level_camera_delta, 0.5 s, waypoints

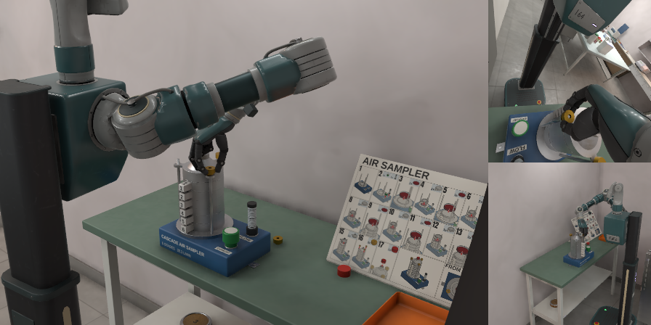R -88 513 1329, 1 100 0, -97 1 -25, 19, tips 16 30 124, 24 62 125, 6 65 125, -10 43 56, -22 42 51. Base. Camera 772, 0 35 94, 100 1 0

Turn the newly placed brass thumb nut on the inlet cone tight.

R496500502502611501485t499516495i499495498m499492497r500500500l501499501 B500500500
